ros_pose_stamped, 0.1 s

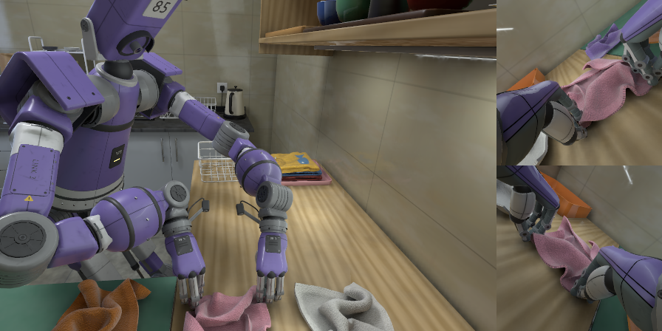R 413 -228 16, 12 -8 -99, 66 -74 14, 0, tips 10 49 123, 21 46 124, 4 63 124, -12 49 122. L 553 -183 17, 2 -14 -99, -27 95 -14, 0, tips 14 -38 124, 22 -54 126, 4 -50 125, -13 -47 122. Base. Camera 646 -657 528, -26 89 -38, 95 30 4
right_pose: {position: {x: 0.4126, y: -0.2284, z: 0.0160}, orientation: {x: 0.932, y: 0.354, z: 0.040, w: 0.060}}
right_gripper: {position: 0.0000}
right_thumb: {thumb_x: 0.0103, thumb_y: 0.0490, thumb_z: 0.1232}
right_index: {index_x: 0.0208, index_y: 0.0463, index_z: 0.1243}
right_middle: {middle_x: 0.0041, middle_y: 0.0632, middle_z: 0.1243}
right_ring: {ring_x: -0.0123, ring_y: 0.0494, ring_z: 0.1221}
left_pose: {position: {x: 0.5531, y: -0.1827, z: 0.0167}, orientation: {x: 0.135, y: -0.988, z: 0.073, w: 0.002}}
left_gripper: {position: 0.0000}
left_thumb: {thumb_x: 0.0143, thumb_y: -0.0380, thumb_z: 0.1242}
left_index: {index_x: 0.0220, index_y: -0.0536, index_z: 0.1260}
left_middle: {middle_x: 0.0042, middle_y: -0.0502, middle_z: 0.1249}
left_ring: {ring_x: -0.0127, ring_y: -0.0474, ring_z: 0.1219}
base: {forward: 0.0000, left: 0.0000, turn_left: 0.000}

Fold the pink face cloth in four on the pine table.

right_pose: {position: {x: 0.4128, y: -0.2291, z: 0.0143}, orientation: {x: 0.933, y: 0.354, z: 0.039, w: 0.059}}
right_thumb: {thumb_x: 0.0171, thumb_y: 0.0631, thumb_z: 0.1173}
right_index: {index_x: 0.0199, index_y: 0.0368, index_z: 0.1195}
right_middle: {middle_x: 0.0046, middle_y: 0.0603, middle_z: 0.1239}
right_ring: {ring_x: -0.0122, ring_y: 0.0492, ring_z: 0.1220}
left_pose: {position: {x: 0.5528, y: -0.1827, z: 0.0137}, orientation: {x: 0.135, y: -0.988, z: 0.072, w: 0.003}}
left_thumb: {thumb_x: 0.0172, thumb_y: -0.0557, thumb_z: 0.1177}
left_index: {index_x: 0.0202, index_y: -0.0408, index_z: 0.1210}
left_middle: {middle_x: 0.0045, middle_y: -0.0458, middle_z: 0.1229}
left_ring: {ring_x: -0.0127, ring_y: -0.0474, ring_z: 0.1220}
